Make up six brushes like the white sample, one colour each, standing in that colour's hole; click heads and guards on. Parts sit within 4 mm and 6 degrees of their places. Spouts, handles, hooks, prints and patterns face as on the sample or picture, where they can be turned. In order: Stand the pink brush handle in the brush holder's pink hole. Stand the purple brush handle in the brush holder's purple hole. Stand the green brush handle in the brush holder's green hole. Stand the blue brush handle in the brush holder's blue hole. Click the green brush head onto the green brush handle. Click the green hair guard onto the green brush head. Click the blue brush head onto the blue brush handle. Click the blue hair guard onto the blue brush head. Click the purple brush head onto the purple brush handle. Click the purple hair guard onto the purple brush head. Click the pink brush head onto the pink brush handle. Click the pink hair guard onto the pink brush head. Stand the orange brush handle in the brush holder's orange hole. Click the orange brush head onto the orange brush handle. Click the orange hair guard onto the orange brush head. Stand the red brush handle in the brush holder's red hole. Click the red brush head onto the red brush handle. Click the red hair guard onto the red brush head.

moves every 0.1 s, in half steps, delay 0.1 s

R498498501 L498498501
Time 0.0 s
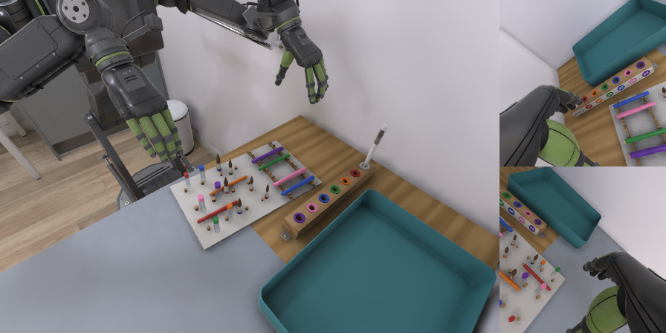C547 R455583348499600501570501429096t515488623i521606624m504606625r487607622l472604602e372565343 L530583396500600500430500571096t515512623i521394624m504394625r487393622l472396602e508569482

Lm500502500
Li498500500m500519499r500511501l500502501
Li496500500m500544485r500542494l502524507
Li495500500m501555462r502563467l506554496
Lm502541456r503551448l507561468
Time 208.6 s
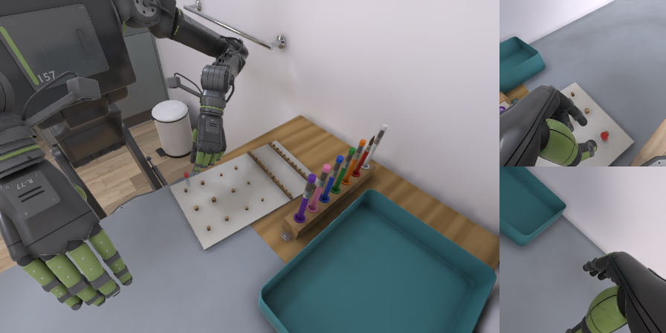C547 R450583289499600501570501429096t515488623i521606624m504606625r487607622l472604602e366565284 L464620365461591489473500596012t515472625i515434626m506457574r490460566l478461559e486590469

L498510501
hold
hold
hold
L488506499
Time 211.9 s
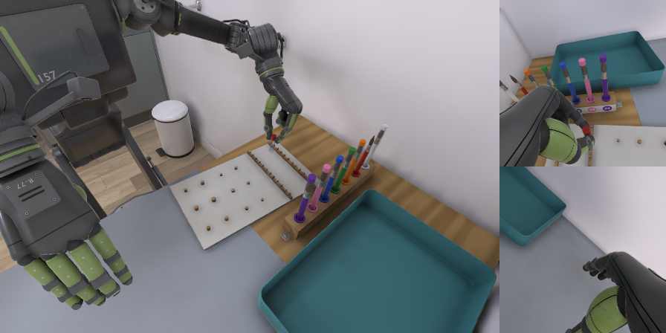C547 R450583289499600501570501429096t515488623i521606624m504606625r487607622l472604602e366565284 L519598369478591465414499551001t515465624i516443625m507455563r490458556l478459551e493578470

L584470508500466500500
L585468509501466497500
L583470510501466497500
L582470508500466500500
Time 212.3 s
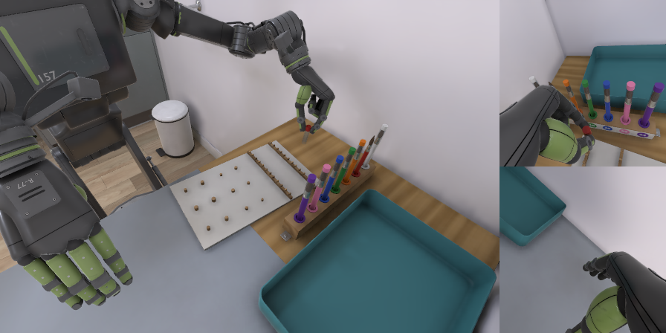C547 R450583289499600501570501429096t515488623i521606624m504606625r487607622l472604602e366565284 L539592370488591461404499527001t515465624i516443625m507455563r490458556l478459551e496578463

L584470508500466500500
L586468507501466497500
L584470508501466497500
L580472508499470498500
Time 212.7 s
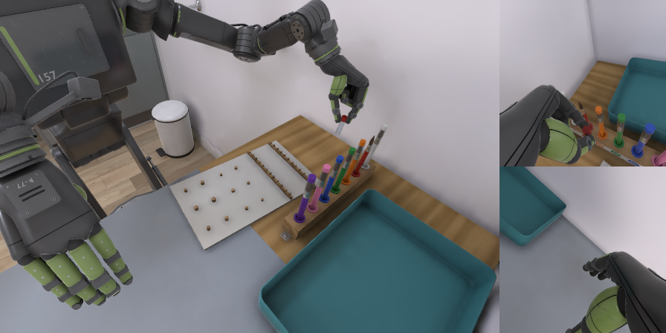C547 R450583289499600501570501429096t515488623i521606624m504606625r487607622l472604602e366565284 L559586372498591459400498502000t515465624i516443625m507455563r490458556l478459551e500576452

L572478507499478498500
L559486507501484497500
L533500504
L509512500499498498500
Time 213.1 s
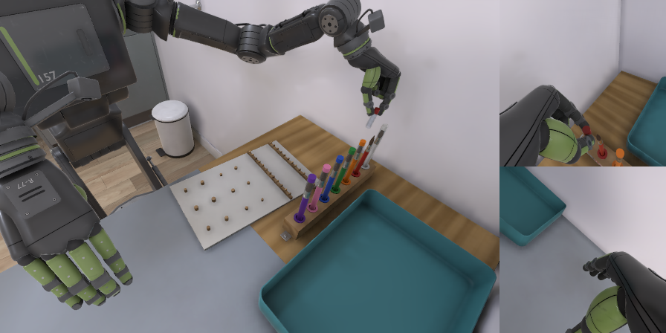C547 R450583289499600501570501429096t515488623i521606624m504606625r487607622l472604602e366565284 L576582373505591459401499484000t515465624i516443625m507455563r490458556l478459551e503572442

hold
L496500502t501489497i502512496r500499500
hold
hold
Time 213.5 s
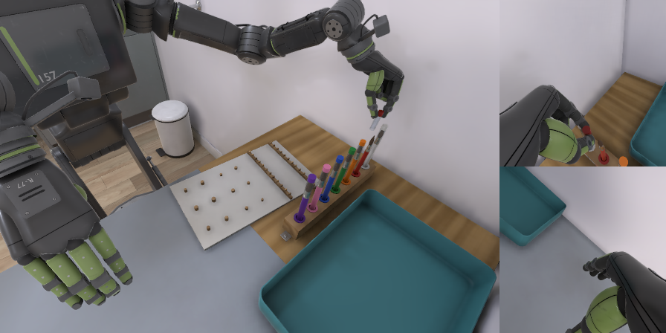C547 R450583289499600501570501429096t515488623i521606624m504606625r487607622l472604602e366565284 L577584374506591459401499483001t515465624i516443625m507455563r490457556l478459551e503572442

hold
hold
hold
L495498498
hold
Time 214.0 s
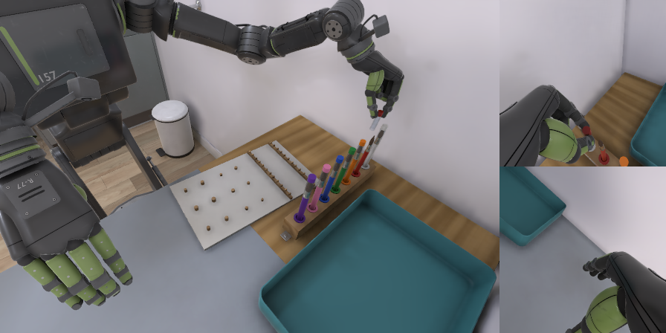C547 R450583289499600501570501429096t515488623i521606624m504606625r487607622l472604602e366565284 L577584374506591459401499483001t515465624i516443625m507455563r490457556l478459551e503572442

hold
hold
L499498494t503482494i503518493
L500502487t504475490i505524489
L501504484
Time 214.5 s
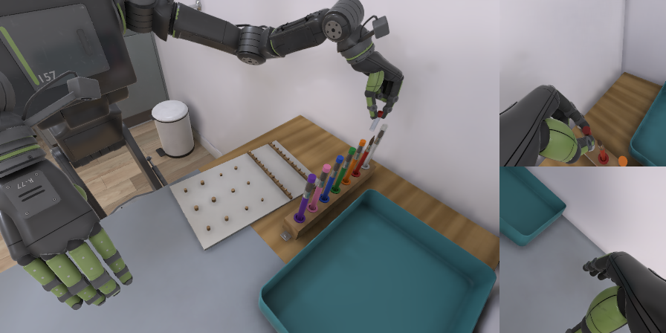C547 R450583289499600501570501429096t515488623i521606624m504606625r487607622l472604602e366565284 L577584373506591459401499483000t515465624i516443625m507455563r490457556l478459551e503572441

L502504486497500499500t504475490i505525489
L500504491
L499508498
L496518502
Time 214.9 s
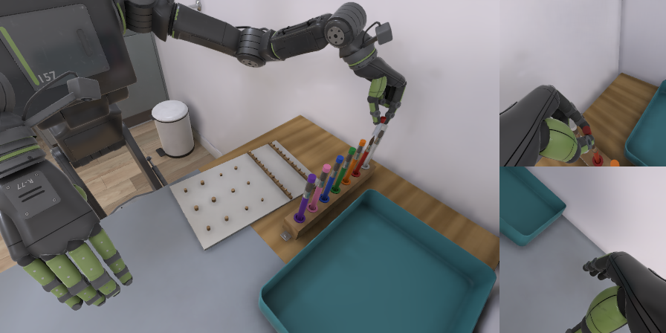C547 R450583289499600501570501429096t515488623i521606624m504606625r487607622l472604602e366565284 L578586370506591458401499483000t515464624i516444626m507455563r490457556l478459551e503573439

L496526500
L496530500e496508506
L495530498
L496528500
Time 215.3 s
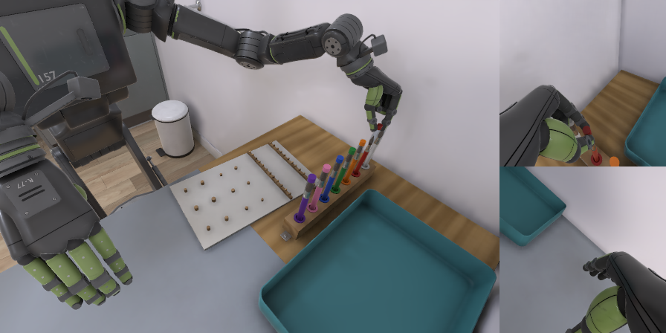C547 R450583289499600501570501429096t515488623i521606624m504606625r487607622l472604602e366565284 L578592370506591458401499483000t515464624i516444626m507455563r490457556l478459551e502575440

L496524500
L496516500
L497510499
L497510499
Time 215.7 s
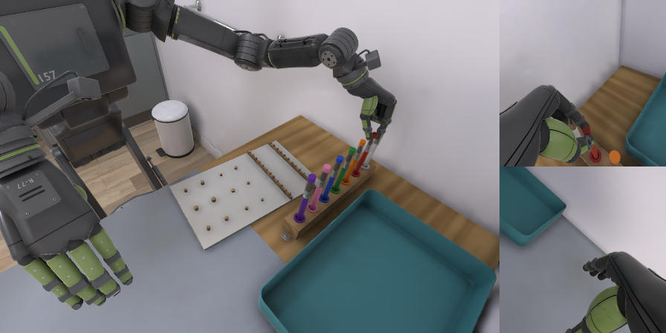C547 R450583289499600501570501429096t515488623i521606624m504606625r487607622l472604602e366565284 L578597370506590458401499483000t515464624i516444626m507455563r490457556l478459551e501577442

L496514500
L496518500
L498520501
L498520501
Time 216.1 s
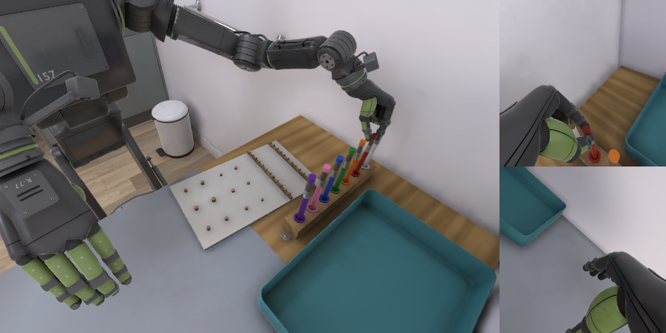C547 R450583289499600501570501429096t515488623i521606624m504606625r487607622l472604602e366565284 L578598370507590457401500483000t516464624i516444626m507455563r490457556l478459551e501578442

hold
hold
L498514501t501481493i503519492
L496508502t500493498i501507498
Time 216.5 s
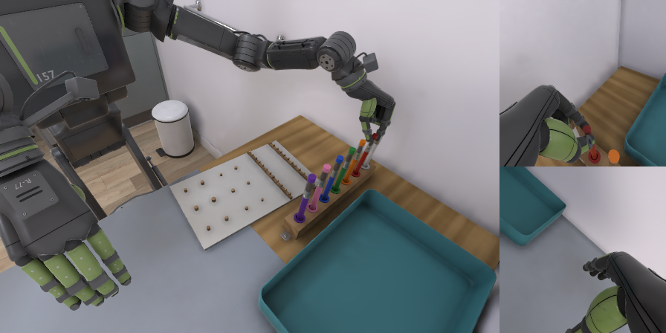C547 R450583289499600501570501429096t515488623i521606624m504606625r487607622l472604602e366565284 L578598369507590457401500483000t516464624i516444626m507455563r490457556l478459551e501578442

L496504502t500501500i500499500
L498500501t500503500i500497500
L498498501t500505500i499495500
L496496502t500508500i499491500m500499503r500502503l500500503
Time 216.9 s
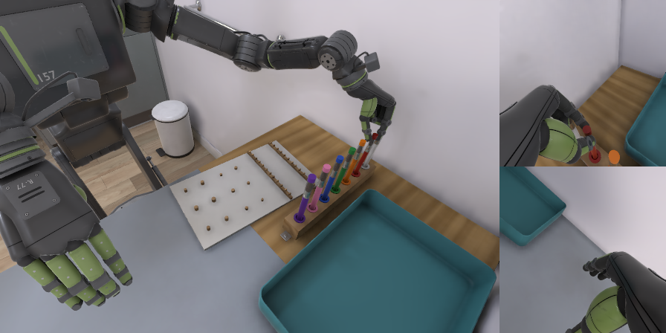C547 R450583289499600501570501429096t515488623i521606624m504606625r487607622l472604602e366565284 L578598369507590458401499483003t516466624i516442626m507455563r490457556l478459551e501578441

L495486503t499506500m500501504r500503504l500501503
L494474505t500503500i500496500m500501508r500502507l501502506
L491456509m499501505
L482444513t500499500m499499504r500500504l500500503
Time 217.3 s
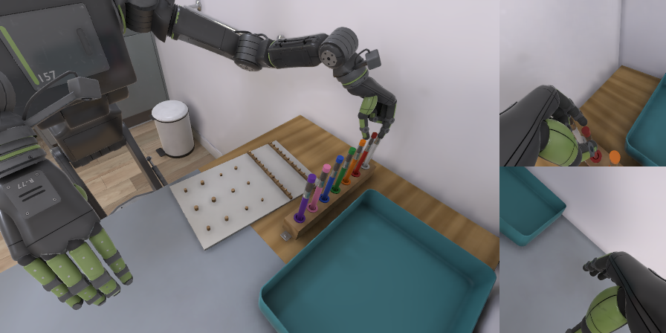C547 R450583289499600501570501429096t515488623i521606624m504606625r487607622l472604602e366565284 L578596370506591458401499483013t515473624i515433626m507456568r490460561l478460555e501577442

L465436524498504501500m500500502r500500502l500500502
L452434535498508501500m500500502r500500502
L443432539498510501500m500500502
L440434541498510501500m500500502r500500501l501500501e497478553
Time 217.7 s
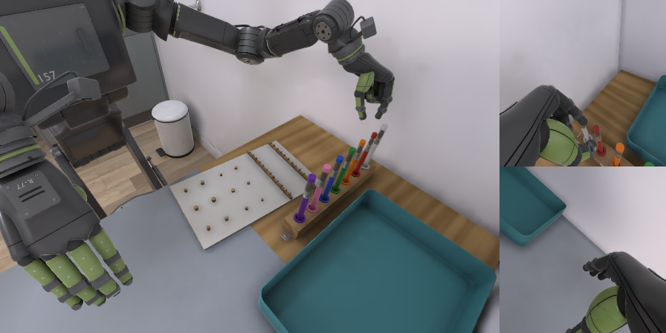C547 R450583289499600501570501429096t515488623i521606624m504606625r487607622l472604602e366565284 L571583375505590457401499486012t516472624i515433626m506456572r490460565l478460559e502574448

L439440539498508501500m500500502e496476551
L441444538498508501500t500506500i500495500
L449452532498508501500t500509500i500492500
L459462525
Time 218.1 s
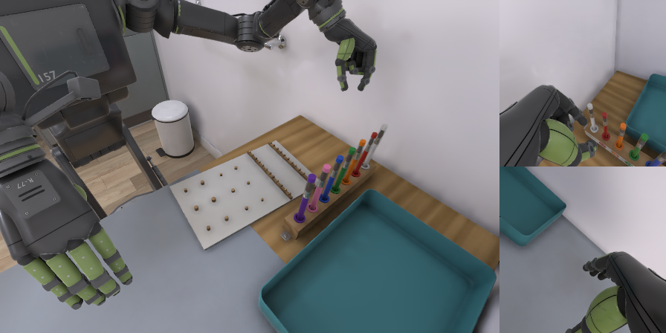C547 R450583289499600501570501429096t515488623i521606624m504606625r487607622l472604602e366565284 L559570384503589455400499492014t515473624i515433626m506456574r490460566l479460559e501569459

L470472517
L483484511501502502500
L491492504
hold
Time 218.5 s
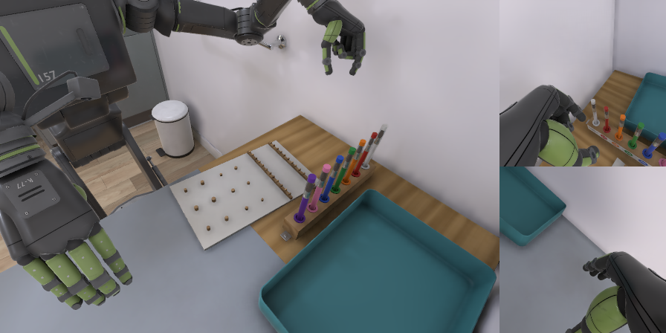C547 R450583289499600501570501429096t515488623i521606624m504606625r487607622l472604602e366565284 L553564388501589455400498494025t515481624i515426626m506456574r490460566l479460559e500567464

hold
hold
hold
hold
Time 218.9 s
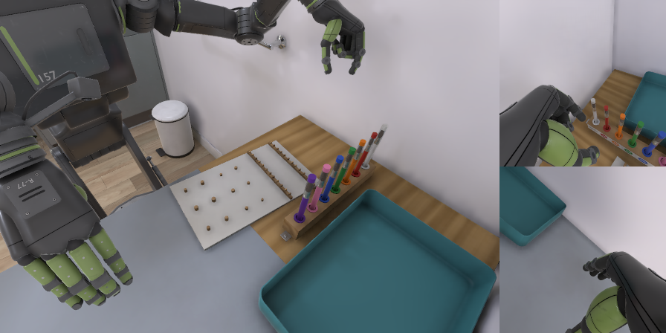C547 R450583289499600501570501429096t515488623i521606624m504606625r487607622l472604602e366565284 L552564388501589455400498494025t515481624i515426626m506456574r490460566l479460559e500567464

hold
hold
hold
hold
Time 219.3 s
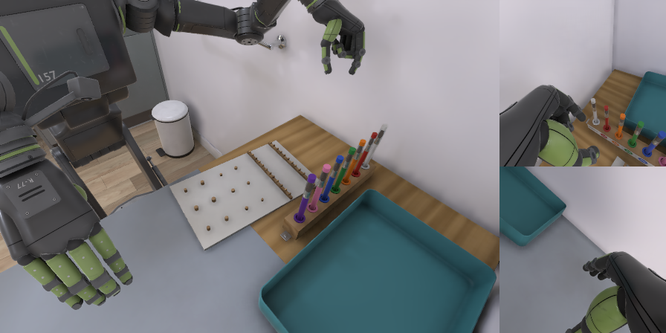C547 R450583289499600501570501429096t515488623i521606624m504606625r487607622l472604602e366565284 L552564388501589455400498494025t515481624i515426626m506456574r490460566l479460559e500567464

done
